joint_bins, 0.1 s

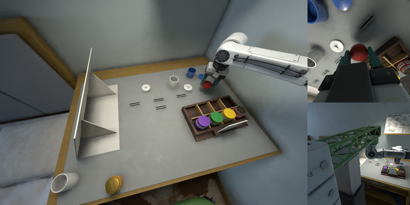R joints 64 82 -101 97 80 -80 68, 847 -213 93, 0 1 -100, -55 -84 -1, 54. Torso joints 436. Base. Head -12 58. Camera 510 181 543, 52 -11 -85, -21 -98 0

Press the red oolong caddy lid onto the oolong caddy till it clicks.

128 128 128 127 128 128 127 107 128 108 132 128 128 128
